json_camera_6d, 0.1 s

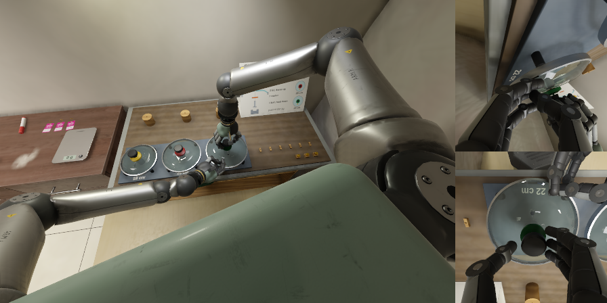R 0 -48 746, -1 50 86, -98 18 -12, 49, tips 0 -33 145, 23 32 147, 0 33 147, -23 31 146. L -37 59 732, 49 -27 83, -51 -86 3, 0, tips 0 6 140, 23 11 139, 0 -5 146, -23 8 141. Base. Camera 737, 0 -51 -86
{"right": {"position": [0.000, -0.048, 0.746], "rotation": [0.218, 0.844, -0.491, -0.976, 0.185, -0.116], "gripper": 0.049, "thumb": [0.000, -0.033, 0.145], "index": [0.023, 0.032, 0.147], "middle": [0.000, 0.033, 0.147], "ring": [-0.023, 0.031, 0.146]}, "left": {"position": [-0.037, 0.059, 0.732], "rotation": [-0.706, 0.434, 0.560, -0.508, -0.861, 0.026], "gripper": 0.000, "thumb": [0.000, 0.006, 0.140], "index": [0.023, 0.011, 0.139], "middle": [0.000, -0.005, 0.146], "ring": [-0.023, 0.008, 0.141]}, "base": [0.000, 0.000, 0.000]}

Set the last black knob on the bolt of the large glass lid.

{"right": {"position": [-0.002, -0.049, 0.747], "rotation": [0.624, 0.680, -0.385, -0.782, 0.536, -0.319], "gripper": 0.048, "thumb": [0.000, -0.034, 0.145], "index": [0.023, 0.031, 0.147], "middle": [0.000, 0.031, 0.147], "ring": [-0.023, 0.031, 0.146]}, "left": {"position": [-0.038, 0.058, 0.736], "rotation": [-0.705, 0.435, 0.561, -0.509, -0.860, 0.028], "gripper": 0.000, "thumb": [0.000, 0.010, 0.141], "index": [0.023, 0.001, 0.145], "middle": [0.000, -0.003, 0.145], "ring": [-0.023, 0.001, 0.145]}, "base": [0.000, 0.000, 0.000]}
